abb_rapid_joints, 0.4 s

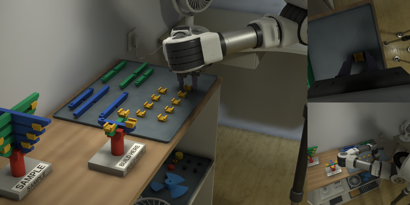R joints -28 85 108 123 97 57 18, 531 -293 28, -14 -35 -93, -92 39 0, 40. Torso joints 678. Base. Camera 647 1374 814, 0 -89 -46, -100 -1 1
MoveAbsJ [-27.8,85.3,107.5,122.7,96.9,56.8,18.4], vmax, fine, tool0;
g_MoveTo 40.1;
Set_torso [677.8];
Set_base [0.0,0.0,0.0];

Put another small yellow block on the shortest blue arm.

MoveAbsJ [-27.6,84.8,108.3,122.3,97.7,56.3,18.5], vmax, fine, tool0;
